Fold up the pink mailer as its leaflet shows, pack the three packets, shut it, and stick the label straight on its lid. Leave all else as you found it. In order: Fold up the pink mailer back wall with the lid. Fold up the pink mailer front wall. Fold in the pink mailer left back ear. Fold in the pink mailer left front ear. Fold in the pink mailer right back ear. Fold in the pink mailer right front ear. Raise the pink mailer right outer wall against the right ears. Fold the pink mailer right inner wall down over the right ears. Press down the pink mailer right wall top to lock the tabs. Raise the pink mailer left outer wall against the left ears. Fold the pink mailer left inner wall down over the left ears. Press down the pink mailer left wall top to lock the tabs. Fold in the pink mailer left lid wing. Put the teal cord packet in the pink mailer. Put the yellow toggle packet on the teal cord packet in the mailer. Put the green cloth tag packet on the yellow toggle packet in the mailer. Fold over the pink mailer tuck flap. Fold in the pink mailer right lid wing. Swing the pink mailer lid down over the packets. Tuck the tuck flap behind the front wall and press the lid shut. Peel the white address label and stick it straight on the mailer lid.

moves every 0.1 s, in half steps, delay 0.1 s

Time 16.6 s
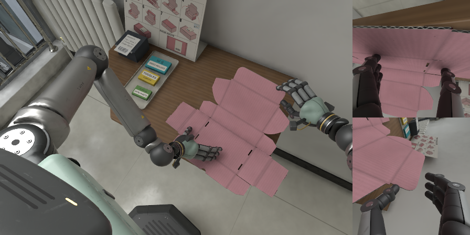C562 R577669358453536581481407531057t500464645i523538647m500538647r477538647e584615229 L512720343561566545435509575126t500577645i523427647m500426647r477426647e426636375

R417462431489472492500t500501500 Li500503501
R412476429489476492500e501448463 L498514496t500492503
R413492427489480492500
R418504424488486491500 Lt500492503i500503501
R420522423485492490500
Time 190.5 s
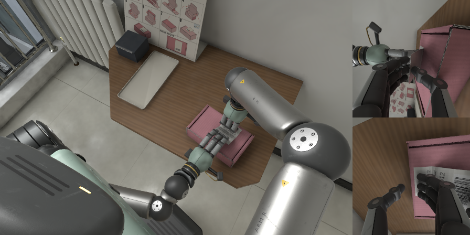C562 R542704355507599507434510426026t500477645i523521646m500521646r477521646e548596285 L525699336565512575492599491000t500509644i523486647m500491644r477486646e406700294

Lt500510500i500494500m500492501r500493500
Lt500513501i500495500m500492501r500495500
Lt500514501i500498500m500494502r500498500
Rm500502501 Lt500512501r500501500
Ri500501501r500501501 Lt500511501m500498501
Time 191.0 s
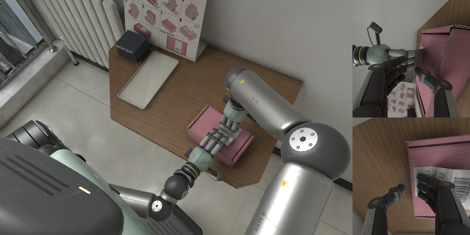C562 R542704355507599507434510426026t500477645i523521646m500520646r477521646e548596285 L525698336565512575492599491018t500518644i523481647m500483646r477480646e406700294

hold
Lt500509502
L500508500
hold
L499510498
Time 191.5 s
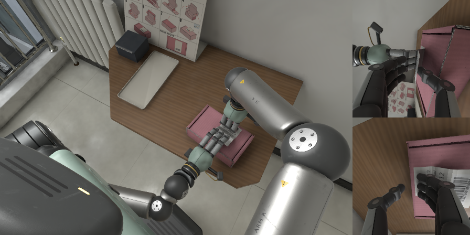C562 R542704355507599508434510426026t500477645i523521647m500521647r477521647e548596285 L525698336565512575492599491022t500521644i523481647m500481646r477481646e407700294

Lt500507502
L499512498
Ri500502501m500503501 L493512492
L487510484
L483508482t500507502e486498499
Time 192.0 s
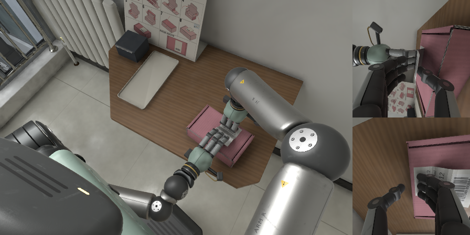C562 R542704355507599508434510426026t500477645i523521647m500521647r477521647e548596285 L524698335565513575492599490022t500521645i523481647m500481646r477481646e406700294

L482508480501500502500e487496498
L479516475493500508500t500504501
L479524470486500512500t500502500
Ri500501500 L478530468482502517500t500502500
Rm500502500 L479532470480502518500t500504501
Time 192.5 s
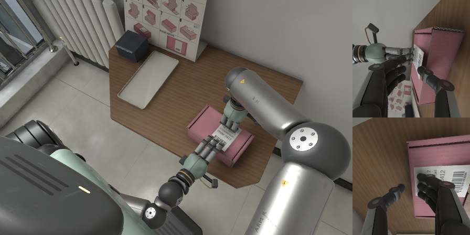C562 R542704355507599507434510426026t500477645i523521647m500521647r477521647e548596285 L520702329565520574487598486022t500522645i523481647m500481646r477481646e402699290

Rr500501500 L481530474480500518500t500501500e491496457
L482530476484500516500t500497499e492492447
L491530487490500510500t500496499e494494467
L501530502493500504500
L509526509
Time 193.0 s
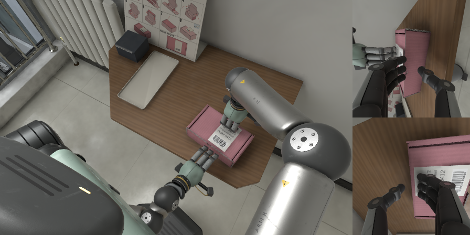C562 R542704355507599508434510426027t500477645i523521646m500521646r477521646e549596285 L515711323561540569473592471024t500523645i523481647m500481646r477481646e400697280

Rm500502501 L510522510500500500500
L506514506
Ri500501501
hold
hold
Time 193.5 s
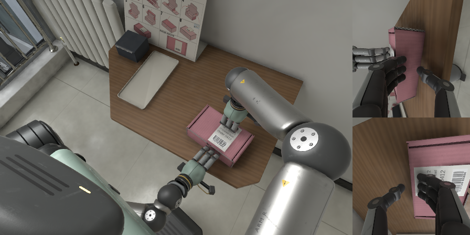C562 R542704355507599508434510426027t500477645i523521646m500521646r477521646e549596285 L517716325561541568473591470022t500521645i523481647m500481646r477481646e401698282

R488506495
R476506490
R464506479r500501501
R458506468i500503501
R457506458i500504501
R456506453
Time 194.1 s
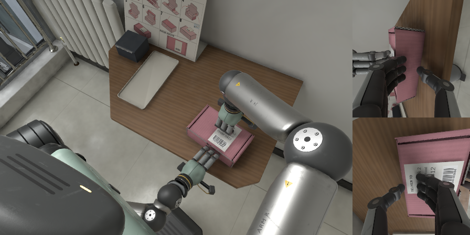C562 R535704351507599508434511426025t500477645i523519646m500520646r477519646e550594283 L517716325561541568473591470022t500521645i523481647m500481646r477481646e400698282

R457506450i500505502m500505502r500504502
R459504454i500506502
R472492465m500505502r500505501
R490480482m500504501
R529478516i500500499m500500499r500501500
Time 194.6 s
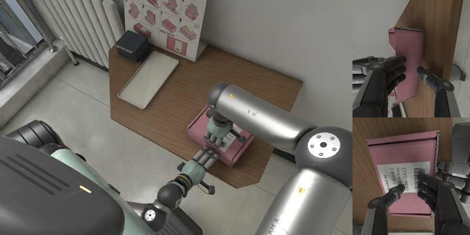C562 R527704341507599508434511426029t500477645i523524648m500524648r477522648e553591280 L517716325561541568473591470022t500521645i523481647m500481646r477481646e400698282

R566484546i500498499m500498499r500498499
R584494564i500497499m500497499e487512514
R582502563e479518520
R550514539
R514522509
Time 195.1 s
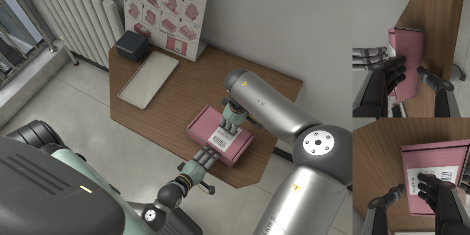C562 R543701353507600507434510426027t500477645i523522647m500522647r477521647e551593283 L517716325561541568473591470022t500521645i523481647m500481646r477481646e401698282

R484516479
R468506463
R459506454
R457504450i500502501
R458504452i500503501m500503501r500503501
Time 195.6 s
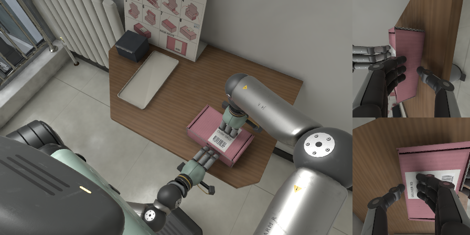C562 R539704347507599508434511426024t500477645i523519646m500519646r477519646e554594280 L517716325561541568473591470022t500521645i523481647m500481646r477481646e400698282

R459504454
R459504454i500504501m500504501
R464504458r500503501
R479502473m500504501r500503501
R491502487i500504501m500504501r500504501
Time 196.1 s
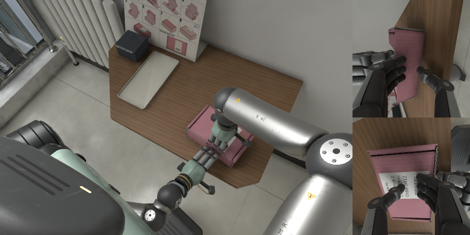C562 R530705337507599508434511426025t500477645i523520646m500520646r477520646e556592278 L517716325561541568473591470022t500521645i523481647m500481646r477481646e400698282

hold
Ri500503501
R497498495t500498500i500505501m500505501r500505501 L496496497502500499500t500502500i500498500m500498500r500498500
R499482498t500495500i500509501m500509501r500509501e498484496 L482482496510500490500t500505500i500494500m500494500r500494500
R507462501t500492500i500513501m500513501r500513501 L466468500520500482500t500509500i500491500m500491500r500491500
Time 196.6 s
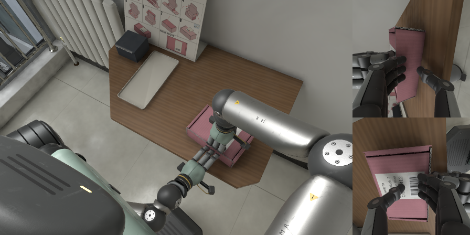C562 R529705336507599507434510426030t500476645i523523647m500524647r477523647e556592278 L516715325561539569474592471024t500522645i523480647m500480646r477480646e400698282

R530444500t500489500i500510500m500510500r500510500 L445460521520500482500t500511500i500489500m500489500r500489500
R553436494t500488499i500509499m500508499r500509499 L430458547514500488500t500512500i500489500m500488500r500488500
R572434491t500490500i500506499m500506499r500506499 L422460562508500493500t500511500i500489500m500489500r500489500
R579436487 L422460570506500494500t500508500e422466574
R583438485m500502500 L421460568506500494500e422458579
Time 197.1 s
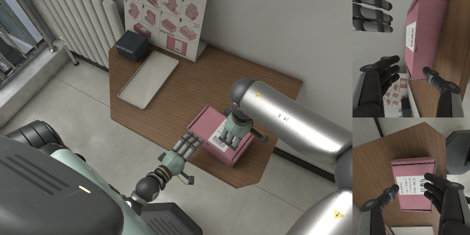C562 R544688335507599508434510426058t500462645i523538647m500537647r477537647e562581268 L498703337565522572485598484055t500537645i523464647m500464647r477464646e378691297

R579440487t500498500 L424462566506500494500
R564450488 L436470555
R547464490 L453476539504498498500
R527480495 L473486521
hold
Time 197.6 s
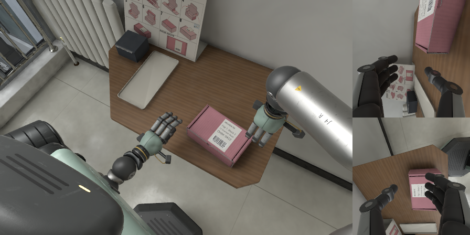C562 R559677333507599508434510426060t500460645i523538646m500538647r477538647e565576259 L483696350566518573488598487059t500539645i523462647m500463646r477463646e364681310

hold
hold
hold
hold
hold
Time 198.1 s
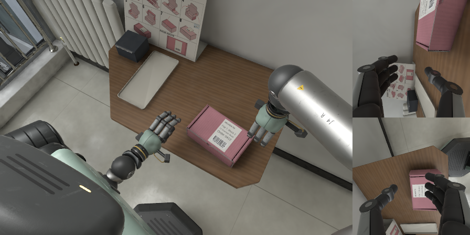C562 R559676333507599508434510426060t500460645i523538646m500538647r477538647e565575259 L483696350566518573488598487059t500539645i523462647m500463646r477463646e363680311

hold
hold
hold
hold
hold
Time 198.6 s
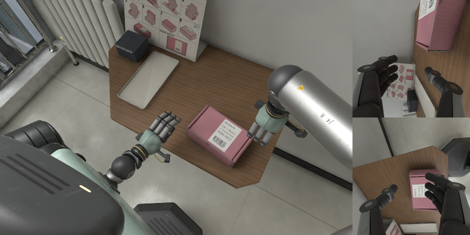C562 R559676333507599508434510426060t500460645i523538646m500538647r477538647e565575259 L483696350566518573488598487059t500539645i523462647m500463646r477463646e363680311

done
